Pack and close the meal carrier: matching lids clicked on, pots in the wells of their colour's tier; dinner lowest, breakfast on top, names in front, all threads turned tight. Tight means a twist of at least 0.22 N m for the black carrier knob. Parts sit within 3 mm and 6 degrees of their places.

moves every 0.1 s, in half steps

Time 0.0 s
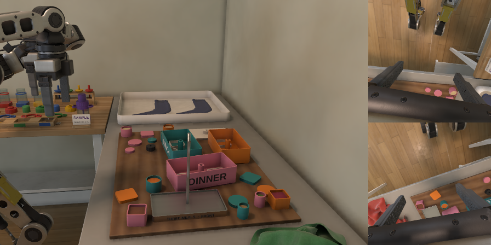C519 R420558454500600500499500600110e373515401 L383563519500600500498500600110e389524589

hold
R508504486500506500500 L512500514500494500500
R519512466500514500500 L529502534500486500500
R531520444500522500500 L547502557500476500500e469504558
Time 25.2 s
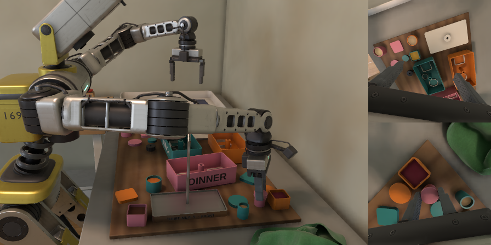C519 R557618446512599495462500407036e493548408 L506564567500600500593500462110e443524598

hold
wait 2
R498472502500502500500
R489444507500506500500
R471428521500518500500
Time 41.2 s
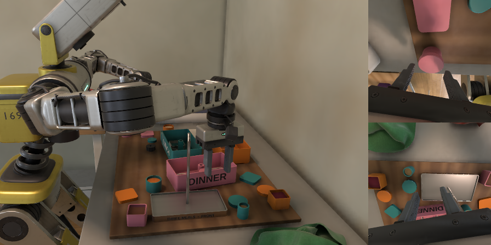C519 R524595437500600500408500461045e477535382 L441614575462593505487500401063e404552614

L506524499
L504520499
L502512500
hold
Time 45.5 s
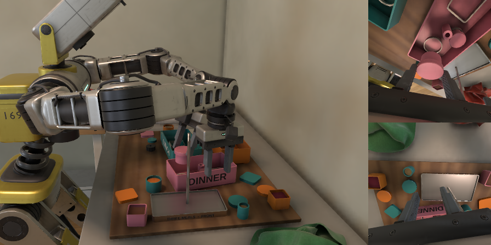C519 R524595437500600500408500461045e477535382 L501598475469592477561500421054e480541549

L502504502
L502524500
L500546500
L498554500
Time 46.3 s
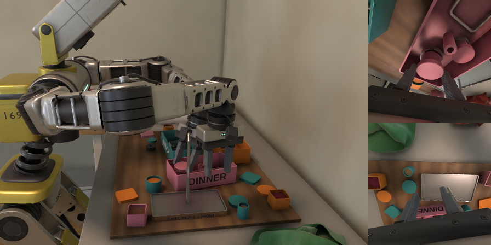C519 R524595437500600500408500461045e477535382 L502612475469592476561500421054e481549548

L500524500
L498516500
hold
hold
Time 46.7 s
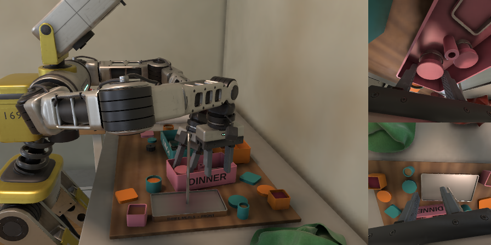C519 R524595437500600500408500461045e477535382 L501615475470592476561499421054e481550548

L500502502500500500510
L500502500500500500509
hold
hold
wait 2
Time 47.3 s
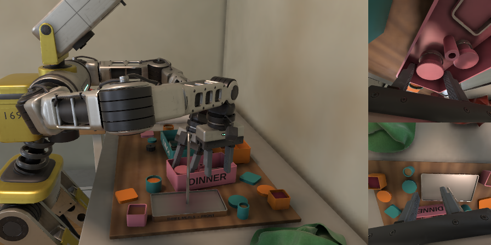C519 R524595437500600500408500461045e477535382 L501615475469592476561499421063e481550548

L502472502
L501444506502502500500
L496432530502510496500
L491438557503520494500
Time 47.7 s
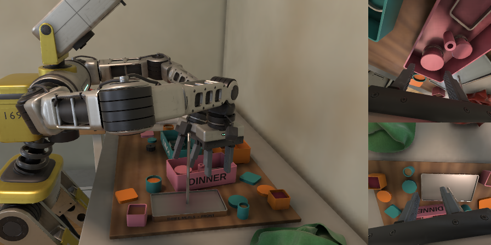C519 R524595437500600500408500461045e477535382 L501606477470593477559500419063e480545550

L489462583505530493500
L488486597505534493500
L487500603505536491500
L487502603505536491500
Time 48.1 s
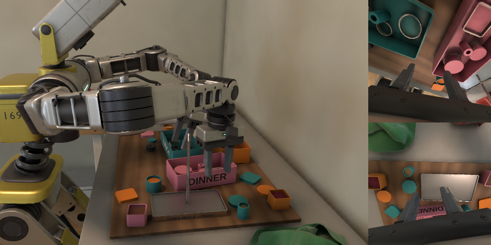C519 R524595437500600500408500461045e477535382 L499601497472595487538499408063e476540565

L487502601505536491500e467486568
L487502601503536490500e463488568
L487500601501536490500e457490571
L487500601501536490500e453496571
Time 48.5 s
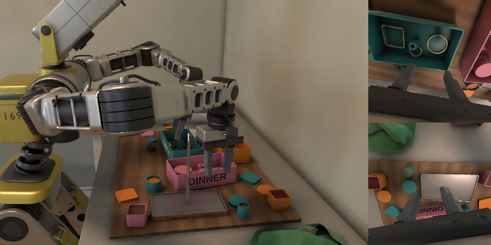C519 R524595437500600500408500461045e477535382 L496601519477597496512499401063e468538580

L489502601501536490500
L489502601501534490500
L489500601501534490500
L489500599500536488500
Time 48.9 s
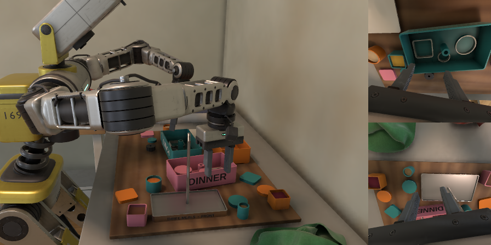C519 R524595437500600500408500461045e477535382 L493601541484599502487500401063e455539594

L490500597497536490500
L488500597497536490500
L487500599497536490500
L489502599497536490500
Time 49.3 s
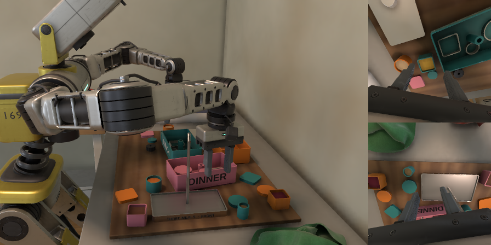C519 R524595437500600500408500461045e477535382 L490602562493600502461500408063e438542606

L490508595495536491500
L489516587495534491500
L492532562497524494500
L496542532500512498500
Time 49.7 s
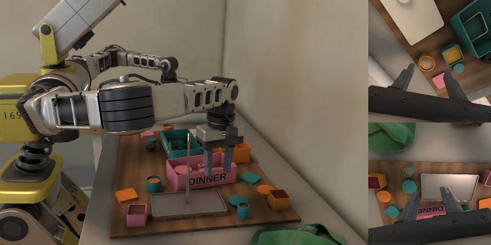C519 R524595437500600500408500461045e477535382 L488605580500600500441500419063e423547612

L498530512
L499510504500500500500
hold
hold
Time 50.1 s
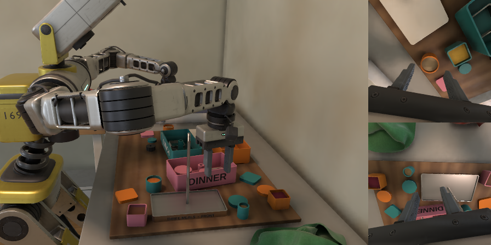C519 R524595437500600500408500461045e477535382 L488609581500600500440500420063e423548612

L500516498
L500532498e504500499
L500538500
L500534500
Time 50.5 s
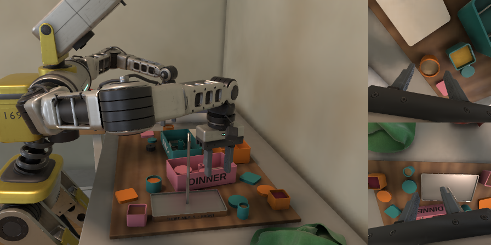C519 R524595437500600500408500461045e477535382 L488614581500600500440500420063e423548612

L498534500
L500532500
L500518500
L500506500
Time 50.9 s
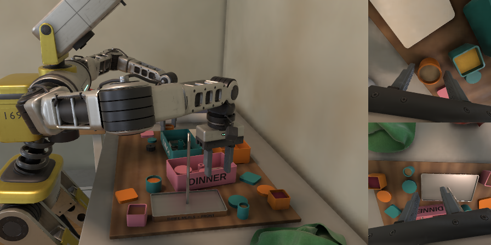C519 R524595437500600500408500461045e477535382 L488620581500600500440500420063e424550612

hold
L500500500500500500497
hold
hold
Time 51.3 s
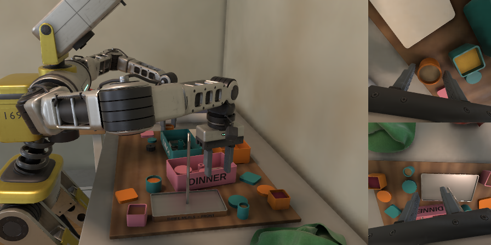C519 R524595437500600500408500461045e477535382 L488620581500600500440500420060e424550612

L500500500500500500497
hold
L500500500500500500497
hold
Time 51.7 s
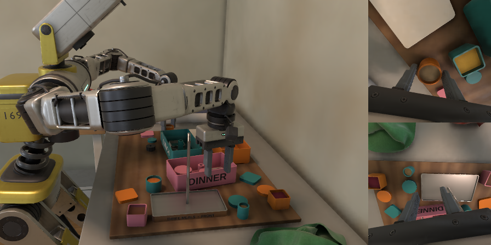C519 R524595437500600500408500461045e477535382 L488620581500600500440500420054e424550612

L500500500500500500497
hold
L500500500500500500497
hold
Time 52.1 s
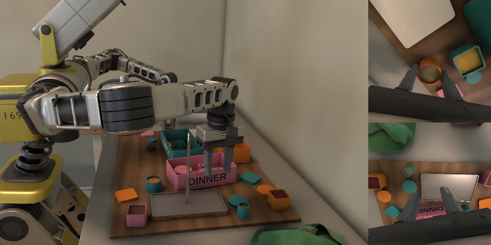C519 R524595437500600500408500461045e477535382 L488620581500600500440500420048e424550612

L500500500500500500497
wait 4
L502472500
L502444498
L507420489500498500500
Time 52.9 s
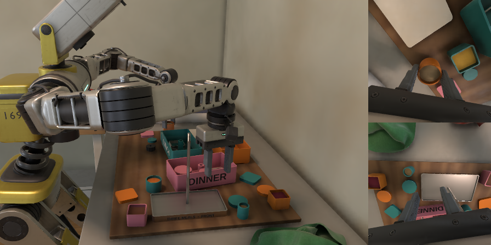C519 R524595437500600500408500461045e477535382 L488617581500600500440500420048e424549612

L515410478500494500500
L530414457500488500500e538466487
L540430441500482500500
L552454426500478502500
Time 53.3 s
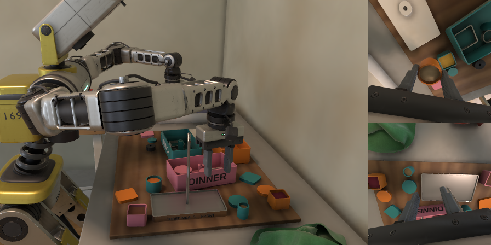C519 R524595437500600500408500461045e477535382 L492599574500600500445500417048e431542609

L557476417500476500500
L559490413500476500500
L559498413500476500500
L561502413500476500500e579482437
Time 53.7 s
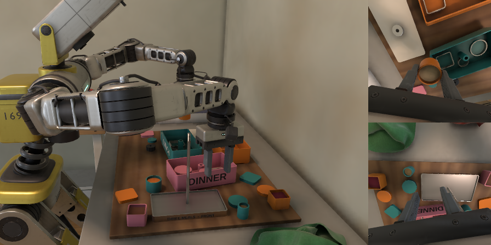C519 R524595437500600500408500461045e477535382 L505594557500600500460500408047e449538599

L561504413500474498500
L559514415500474498500
L555532418498476500500
L545554433498482500500
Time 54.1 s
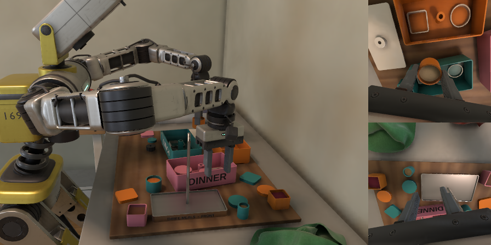C519 R524595437500600500408500461045e477535382 L519597536499600500481500402047e465538584

L535572450500486498500
L520572472
L509558489
L502530498
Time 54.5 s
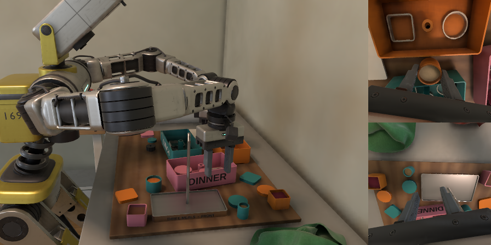C519 R524595437500600500408500461045e477535382 L524611529500600500487500401047e471544576

L500510502500498500500
hold
L500500500500500500500
L500502500
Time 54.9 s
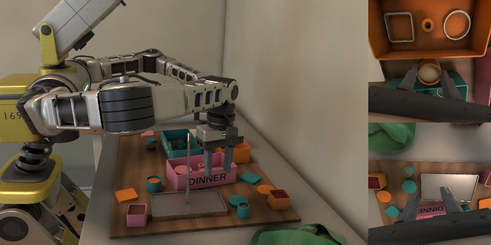C519 R524595437500600500408500461045e477535382 L524613529500600500488500401047e471545576

L500518500
L500536502
L500540500
L500530500
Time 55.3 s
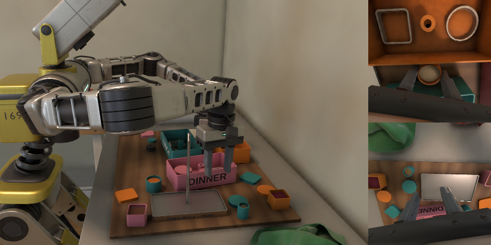C519 R524595437500600500408500461045e477535382 L524620529500600500487500401047e471548576

L498514500
hold
L500502500
hold
L500502500500500500509
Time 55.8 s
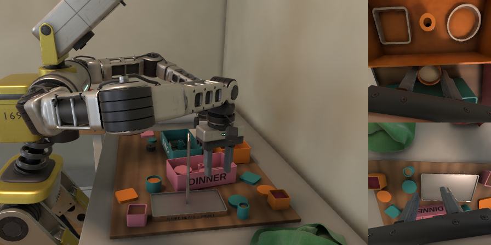C519 R524595437500600500408500461045e477535382 L524620529500600500487500401050e471549576

hold
hold
hold
R506484503500492500500 L500476500
R511472505498482500500 L500450502
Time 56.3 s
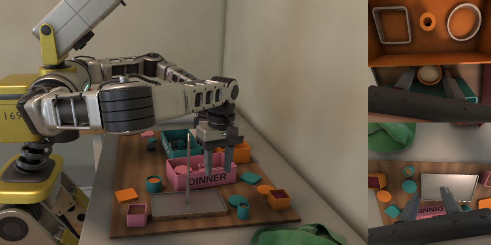C519 R524594437500600500409500459045e477535383 L524619529500600500487500401056e471548576

R517474510496472498500 L498430516500504500500
R521486511496466498500 L495426536500510500500
R523494513496464498500 L492440562500516502500
R525498513496464498500 L489462583500522502500
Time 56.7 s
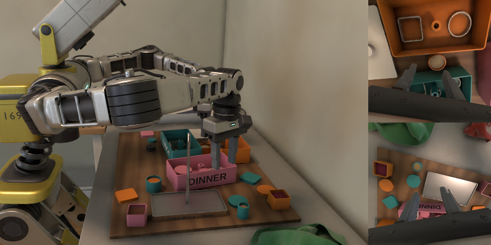C519 R529590439502600498420500439045e480533386 L523605536500600500481500402056e467542581

R525500513496462498500 L488476595500524500500e457488553
R523500513498462498526 L488480595500524500500e453488551
R523500513499462496500 L488480595500524500500
R524500515499464496500 L488480595500526500500
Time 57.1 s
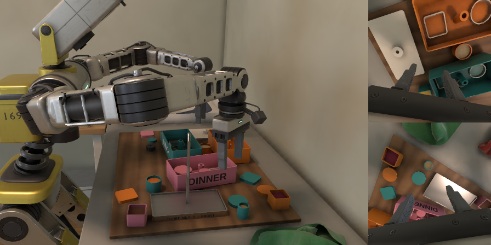C519 R534590442504600497441500420071e483534390 L520600557500600500463500407056e458540592

R524500515499464496500 L490480595500524500500
R525500513499462496500 L489482589502522500500
R525500513499462496500 L491486571502520500500
R525500513499464496500 L493490552500514500500
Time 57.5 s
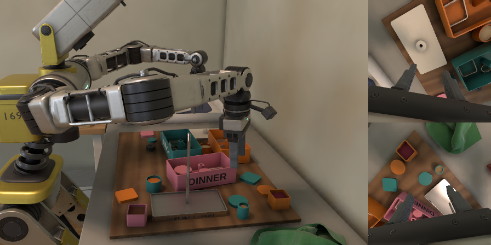C519 R539590445508600497465500406071e485534394 L518596575500600500448500414056e450541599

R524500515499464496500 L496494528500508500500
R524500515499462496500 L499498510
R524500515499462496500
R523500513501464494500e508500513
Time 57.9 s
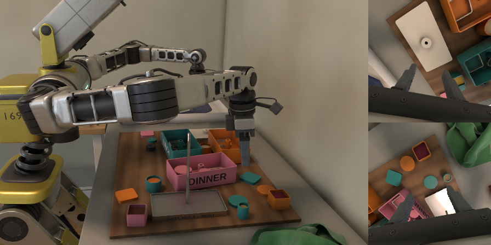C519 R544590448512599499492500400071e487535398 L517595579500600500445500416056e448541600

R522500515501464494500e505498511
R522500515501462496500
R524500515501462496500
R524500515501462496500
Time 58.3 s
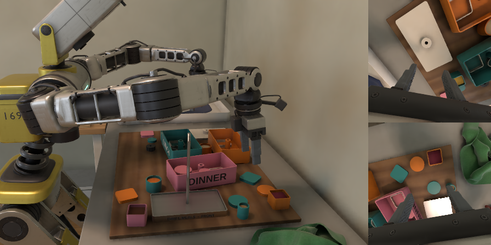C519 R549590452515599503520500402071e489536400 L517595579500600500445500416056e448541600

R524498515501462496500
R522500515502464496500
R522500517503464494500
R522500517503462494500
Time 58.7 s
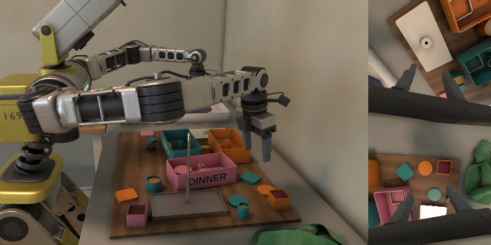C519 R554590455516598508546500411071e490538403 L517595579500600500445500416056e448541600

R522500515502462496500
R522500515502464496500
R522500517502464496500
R522500517502462496500
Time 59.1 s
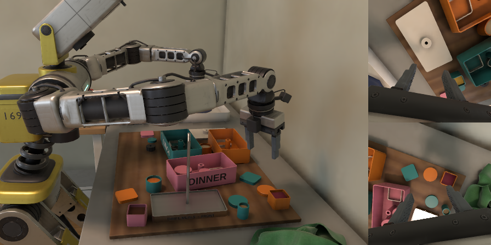C519 R559590458516598515568500427071e492540408 L517595579500600500445500416056e448541600

R522502517502462498500
R522506515504462499500
R522526515504462497500
R520552515502464496500
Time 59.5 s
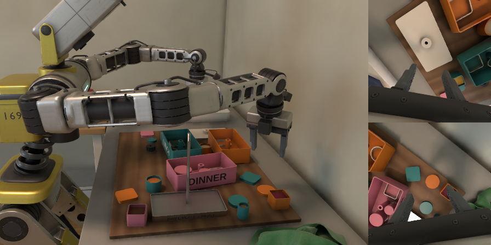C519 R563592462512597521586500449071e494543414 L517595579500600500445500416056e448541600

R515578512502474498500
R511592507502484498500
R506586503502492498500
R502564502500496500500
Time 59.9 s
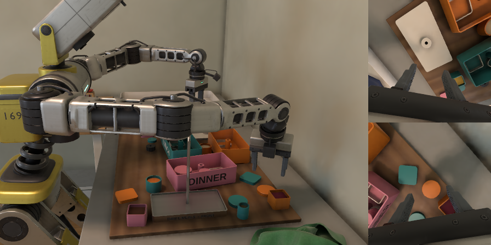C519 R566610464510597524592500462071e495553419 L517595579500600500445500416056e448541600

R500534500
hold
hold
hold
hold
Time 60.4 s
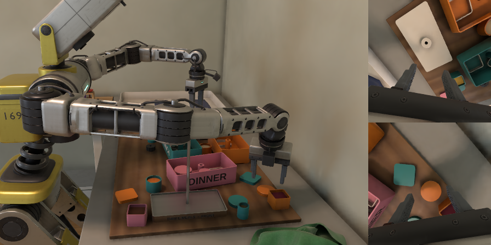C519 R566614464509597524593500462071e496555420 L517595579500600500445500416056e448541600

R500500500
R500508500
R500520500
R500530500
R500530500
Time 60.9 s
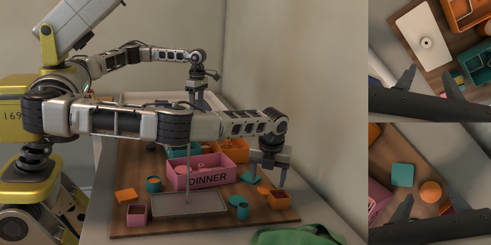C519 R566618464509597524593500462071e495557420 L517595579500600500445500416056e448541600

R500530500
R500530500
R500526500
hold
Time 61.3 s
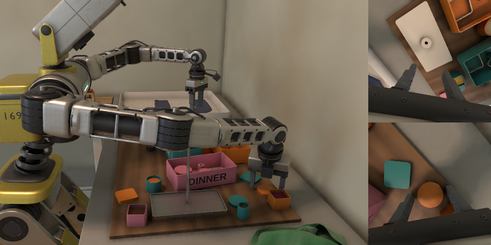C519 R566624464509597524593500462071e495560422 L517595579500600500445500416056e448541600

hold
R500498500500500498460
R500500500500500500460
R500500500500500500460
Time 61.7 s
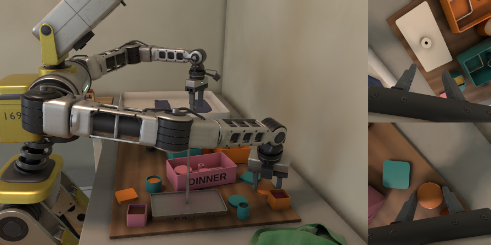C519 R566624464510597524593500462054e495560421 L517595579500600500445500416056e448541600

R500500502500500500490
R500500498500500500490
R500500498500500500490
R500500500
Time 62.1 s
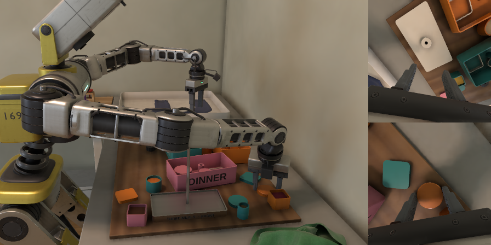C519 R566624464510597524593500462054e495560421 L517595579500600500445500416056e448541600

hold
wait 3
R498474502
R495446507500502500500
R487424521500506500500
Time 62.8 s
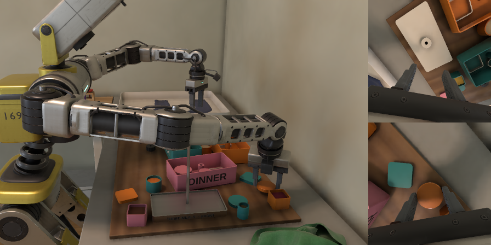C519 R565619464510597524592500462054e495557420 L517595579500600500445500416056e448541600

R477420535500508500500
R465432554500512500500
R453450571500516500500e500458500
R446472580500520502500
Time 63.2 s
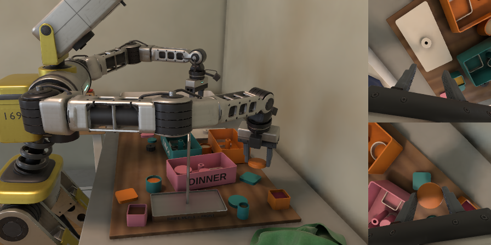C519 R560606473512597523589499455054e495548417 L517595579500600500445500416056e448541600

R445488584502520502500
R445498588502520500500
R445500588500520500500
R443500587500522500500
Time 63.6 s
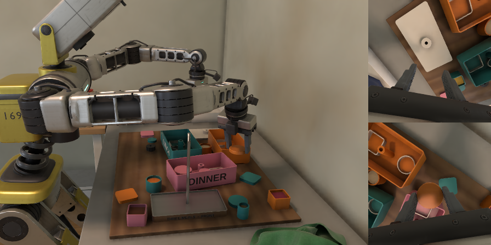C519 R548603491515596521582500442054e496544423 L517595579500600500445500416056e448541600

R443500585500522500500
R443500585500520500500
R443502585500520500500
R445506584500520500500
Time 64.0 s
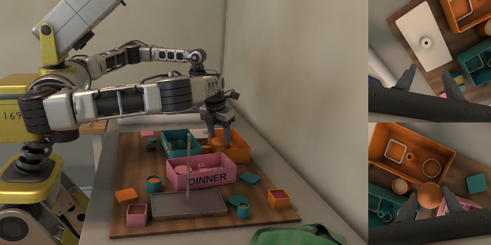C519 R535603510518597518572500431054e495542436 L517595579500600500445500416056e448541600

R448508578502520500500
R458514561502516500500
R472518543500510500500
R487514523
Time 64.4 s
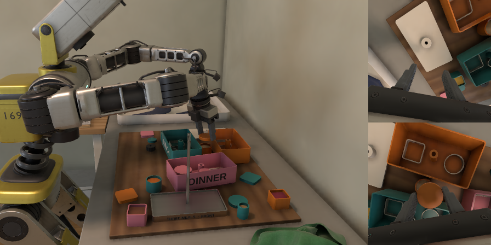C519 R525606525521597516562500421054e493543448 L517595579500600500445500416056e448541600

R495506507500502500500
hold
hold
R504512513
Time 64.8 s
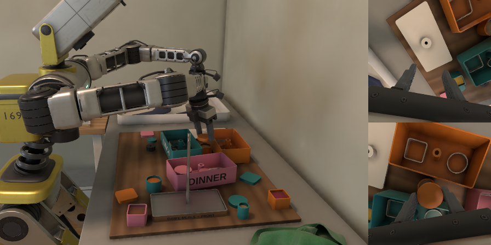C519 R524607526521597516561500421054e493543449 L517595579500600500445500416056e448541600

R505524525
R503530521
R503528508
R500524500
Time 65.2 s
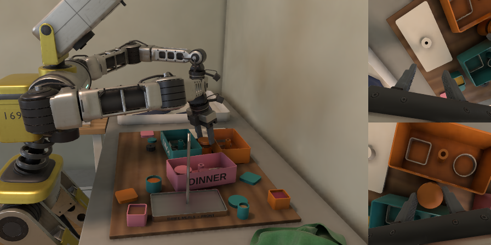C519 R525613530521597516561500421054e492547453 L517595579500600500445500416056e448541600

R500520500
R500518500
R500518500
R500512500
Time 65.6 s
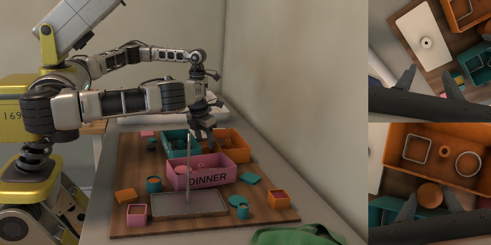C519 R525617530521597516561500421054e492549454 L517595579500600500445500416056e448541600

hold
hold
R500508498
R498514498
R498518498
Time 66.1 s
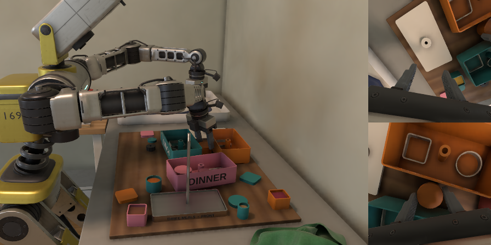C519 R525617530521596516561500421054e492549453 L517595579500600500445500416056e448541600

R498522498498500502500
R496524498
hold
hold
R498508498498500502500
